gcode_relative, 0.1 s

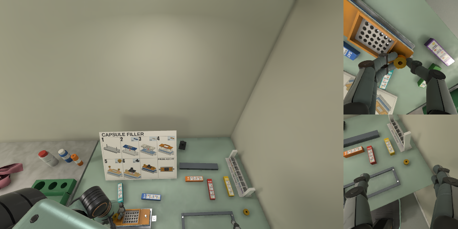R 297 -247 162, 68 0 -73, 0 -100 0, 126, tips 0 -75 146, 12 74 147, -12 74 147. L 174 312 76, 0 0 -100, -82 57 0, 16, tips 0 18 145, 12 -15 146, -12 -15 146. Base. Camera 129 26 823, 70 24 -67, 32 -95 0

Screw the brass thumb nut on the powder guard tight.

T2 G91 G1 X0.4 Y0.3 Z0.0 A-0.1 B-0.1 C-11.8 S0.6
